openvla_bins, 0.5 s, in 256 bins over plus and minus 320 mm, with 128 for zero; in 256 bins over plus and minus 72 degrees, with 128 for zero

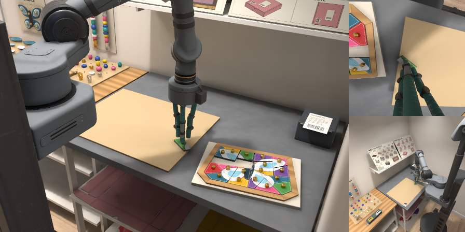R 28 64 1115, -2 86 51, -92 18 -34, 24. Base. Camera 666, 1 -86 -50

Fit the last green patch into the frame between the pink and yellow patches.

128 134 131 128 128 128 47 128 128 128
